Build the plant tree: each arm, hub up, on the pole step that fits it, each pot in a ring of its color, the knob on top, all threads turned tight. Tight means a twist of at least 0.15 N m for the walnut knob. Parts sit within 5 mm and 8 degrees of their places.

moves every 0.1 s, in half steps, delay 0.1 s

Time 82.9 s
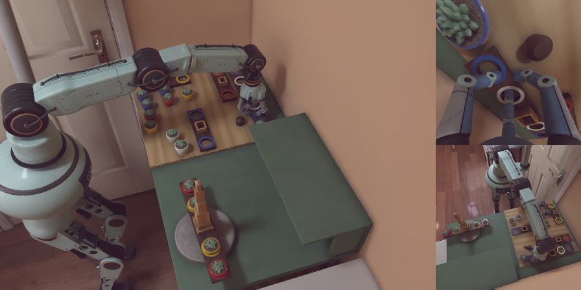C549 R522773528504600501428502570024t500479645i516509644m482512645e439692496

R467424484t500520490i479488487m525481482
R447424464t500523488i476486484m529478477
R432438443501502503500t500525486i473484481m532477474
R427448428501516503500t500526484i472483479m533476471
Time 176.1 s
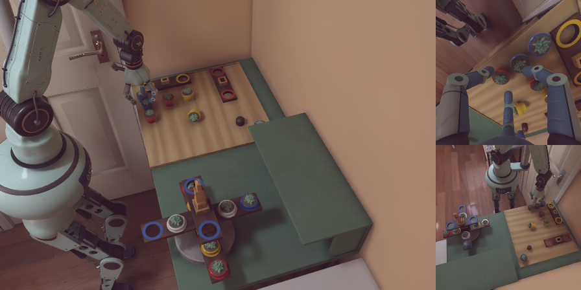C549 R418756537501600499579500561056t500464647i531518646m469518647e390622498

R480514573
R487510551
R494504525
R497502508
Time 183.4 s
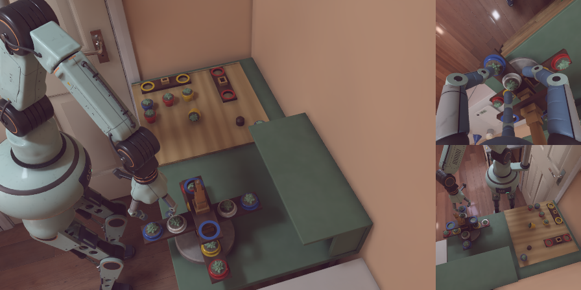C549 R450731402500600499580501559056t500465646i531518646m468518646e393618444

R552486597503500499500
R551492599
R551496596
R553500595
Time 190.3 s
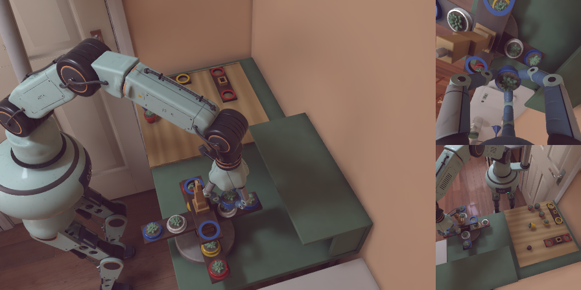C549 R495721395500600501597499524040t500471645i524514645m476514645e419642434

R444512450
R462508471
R482504487497502501500
R495502497
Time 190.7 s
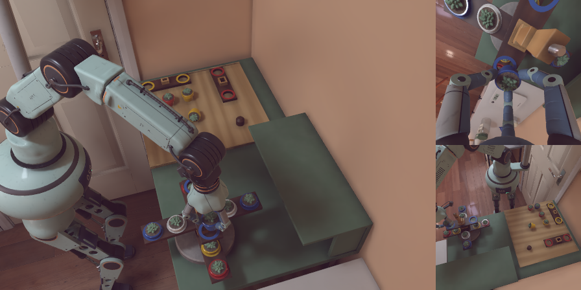C549 R484723383501600501597499524040t500471645i523514645m475514645e414638429

R499500502499500502500
hold
R500500500
hold
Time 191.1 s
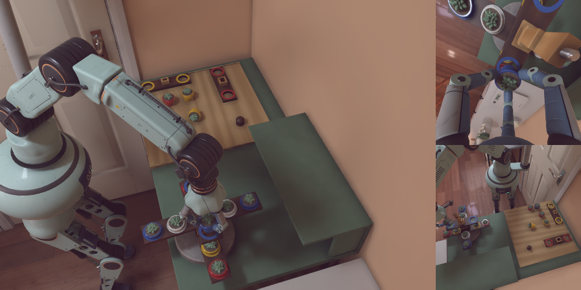C549 R483724383500600500597500524040t500471645i523514645m475514645e413638430

hold
R500510500
R499524502
R499536502
R499540502t500521491i474485486m527484485
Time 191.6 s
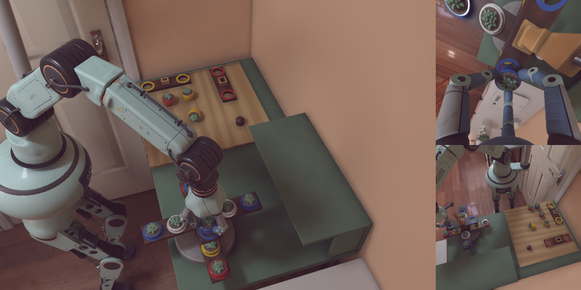C549 R483728383500600500597500524040t500471645i523514645m475514645e414639429

R500534500t500508498i491494497m510494497
R500524500t500499500i501500500m499500500
R500512500t500497500i502502500m498501500
Rt500497500i502502500m498501500
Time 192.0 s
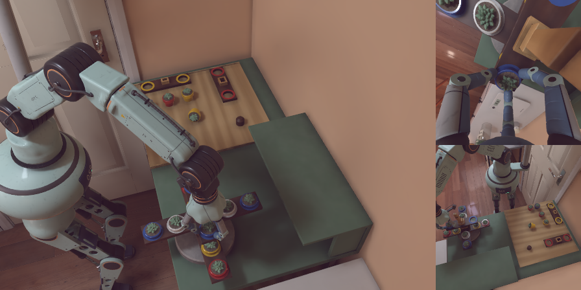C549 R483734383500600500597500524044t500469646i525515645m474515646e415640428

hold
Rt500499500
R500498500t500501500
R500482500
R498464499
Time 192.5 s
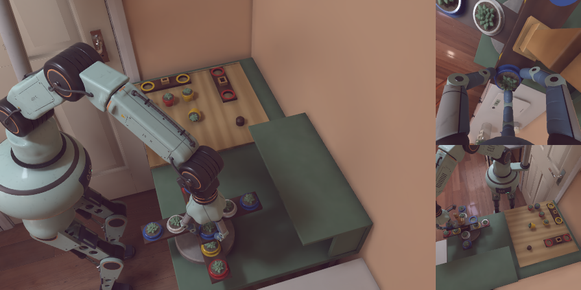C549 R483733383500600500597500524047t500468645i526516645m473516646e415640428

R489450488t500499500i502501500m498501500
R477446476t500497501i503501501
R457462470i504501501m497502501
R438480478t500497501i503501501
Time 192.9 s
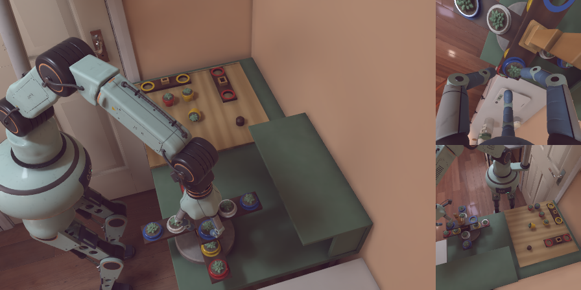C549 R479723380500600500597500524051t500466646i528517646m471516646e412637429

R426500505
R424512537500498500500
R431520565500496500500
R441524581
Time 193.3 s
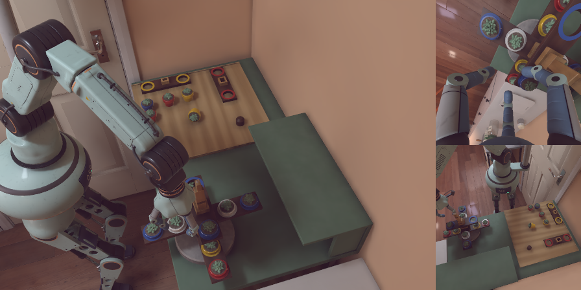C549 R462724385501600500597499525055t500464647i530517646m470517647e400625435

R449524591501496503500
R456522595
R462522597502496501500
R466522599502496501500
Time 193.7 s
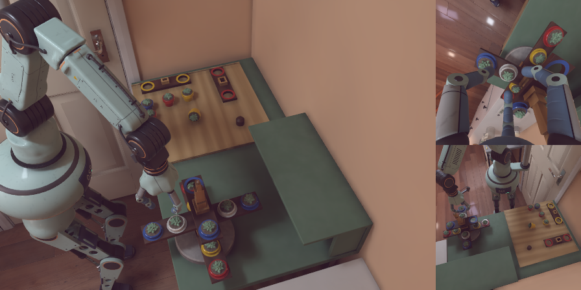C549 R453729403500600499596500527055t500464647i530518646m470517647e394619443

R467520600502496501500
R470520599
R471520602502496501500
R472520603
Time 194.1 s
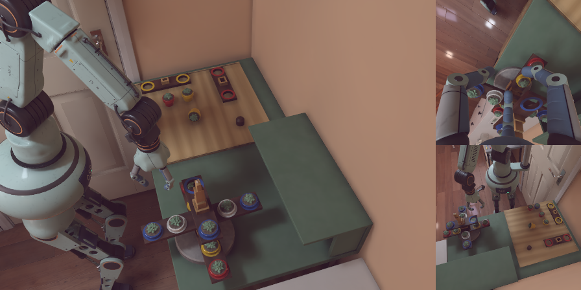C549 R446734425500600500595500530055t500464647i530518646m470517647e388614452

R475520600502496501500
R475520600
R476520601503496499500
R477518604
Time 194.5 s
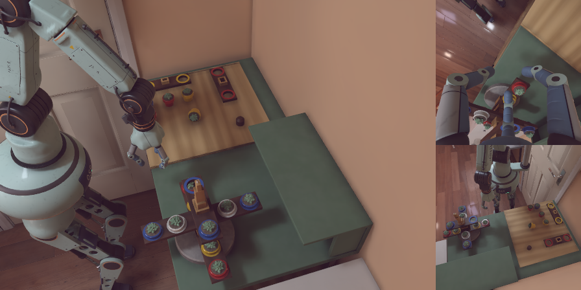C549 R440738447500600499595500532055t500464647i530518646m470517647e383612459

R476518601502496501500
R477520604502496501500
R480520603503496499500
R480520603503496499500
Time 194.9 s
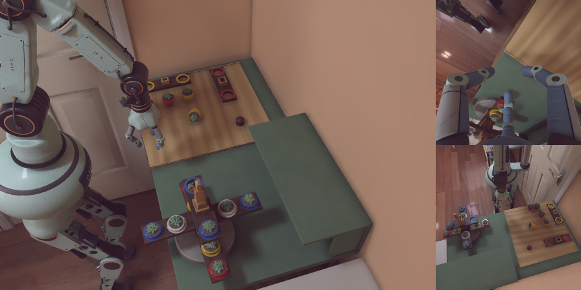C549 R434742469500600499594501535055t500464647i530518646m470517647e381611465

R479520605503496499500
R479520605502496501500
R479522605502496501500
R480522606503496502500
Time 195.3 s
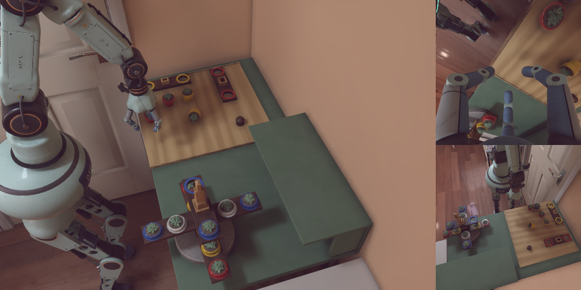C549 R429747491500600499592500538055t500464647i530518646m470517647e383612471

R481520604504496500500
R481522604503496499500
R481522604502496501500
R483524605502496501500
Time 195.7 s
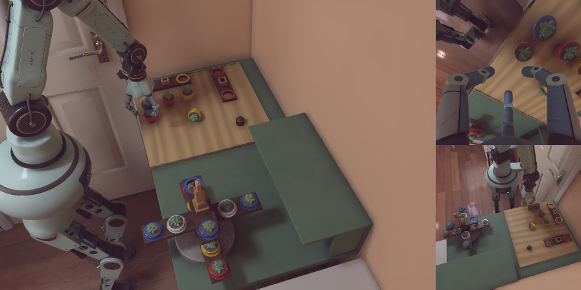C549 R425751514500600499591500541055t500464647i530518646m470517647e388616481

R485524599
R484524592502496501500
R488522571
R493518548
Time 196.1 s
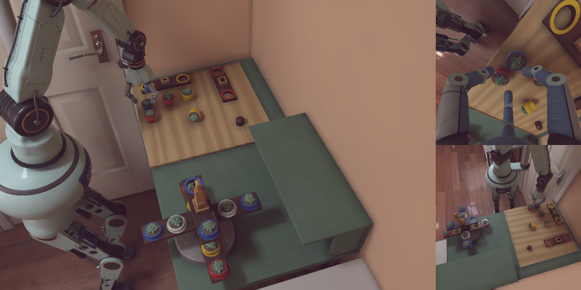C549 R421756534500600499590501543055t500464647i530518646m470517647e391621494

R499510523
R502504508503500499500
hold
hold
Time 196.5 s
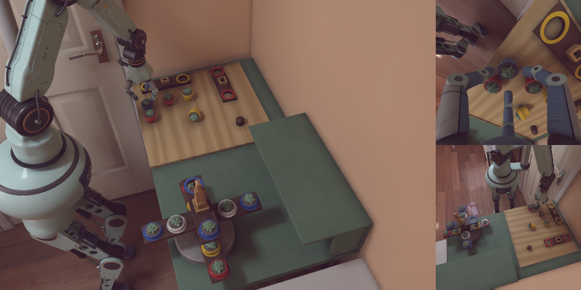C549 R420758538500600500590500543055t500464647i530518646m470517647e392624499

R500500500
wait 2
R500510500
R501524498
R501536498
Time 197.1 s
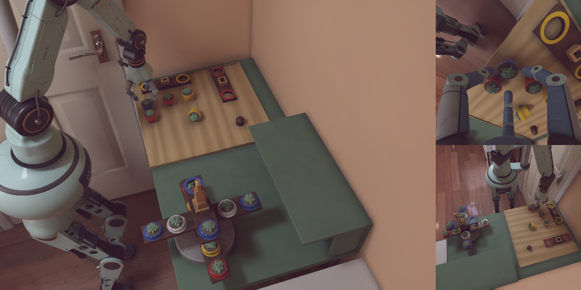C549 R420759538500600500590500543055t500464647i530518646m470517647e393624499

R501540498t500505500i496498500m505498500
R500536500
R500526500t500505500i496498500m505497500
R500514500t500505500i496498500m504497500
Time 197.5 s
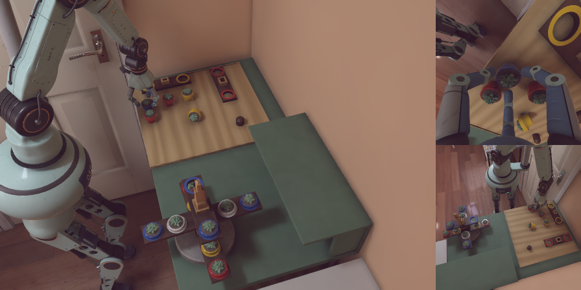C549 R420767538500600500590500543048t500468647i528516646m473516647e396629503

Rt500505500i496498500m500499500
R500500500t500506498i492495497m508495497
Rt500517493i479487490m523487489
R500498500t500525488i469482482m532481481
R500482500t500523489i471484484m530483483
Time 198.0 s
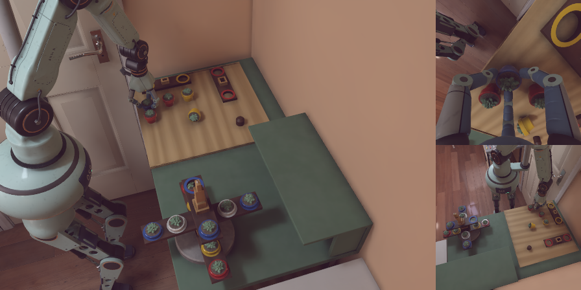C549 R420769538500600500590500543042t500472646i525515646m475515646e397630504

R502462497t500522490i472485485m528484484
R508442484t500521490i473485485
R517426466t500520491
R528430444
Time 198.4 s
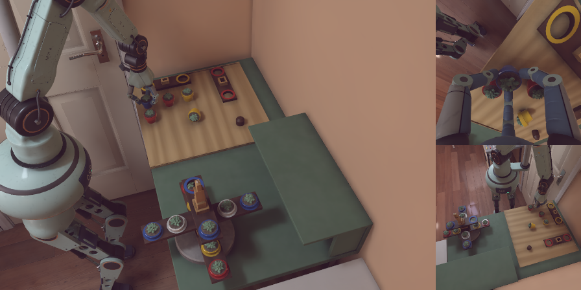C549 R422759536500600500590500543041t500473646i525515646m475514646e392622496

R536442428
R541454417
R543462409
R544470407
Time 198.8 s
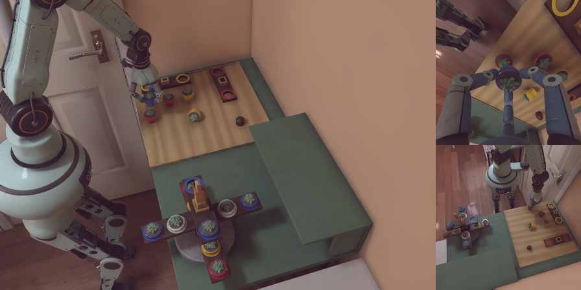C549 R430747520500600501590500543041t500473646i525515646m475514646e388616482

R543474406
R542476404
R540476407498498499500
R542476404
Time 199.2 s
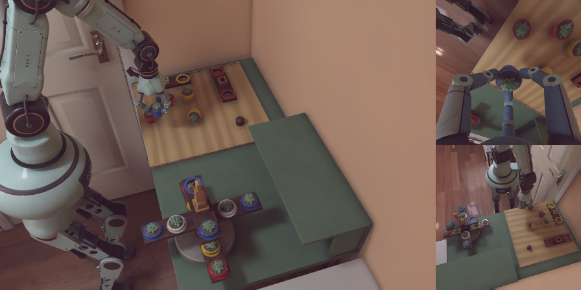C549 R438742502500600501590500543041t500473646i525515646m475514646e387614475

R540478402
R540478402
R539478404
R540478402
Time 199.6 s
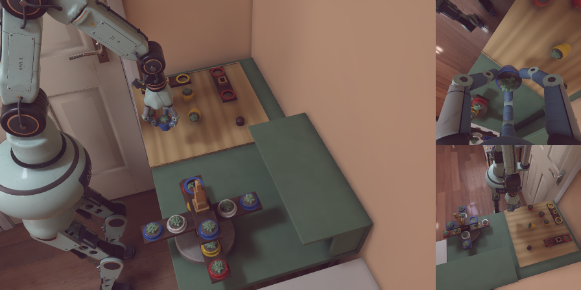C549 R446737481500600501590500544041t500473646i525515646m475514646e386613468

R541478401
R541478401497498501500
R540480400m528485484
R540480400
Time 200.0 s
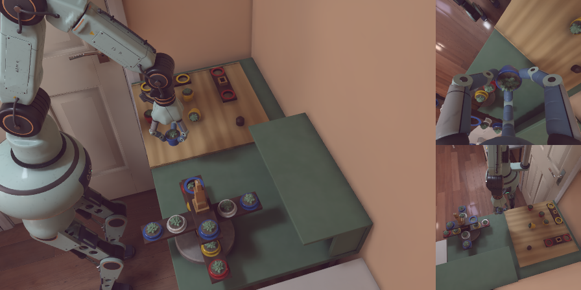C549 R455732460500600501589500545041t500473646i525515646m475514646e388614463

R539478401
R539480401
R539480401
R536482406498498499500
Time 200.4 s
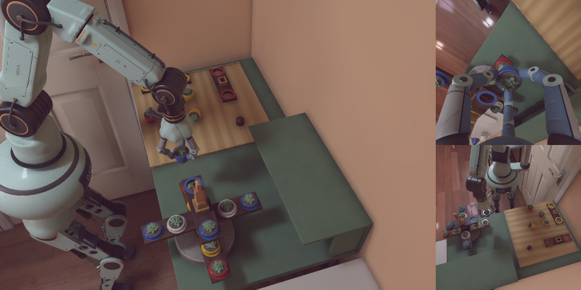C549 R464726436499600501589500545041t500473646i525514646m476515646e395618455

R532484416
R526488433
R516492456i472486485m528485484
R508496477
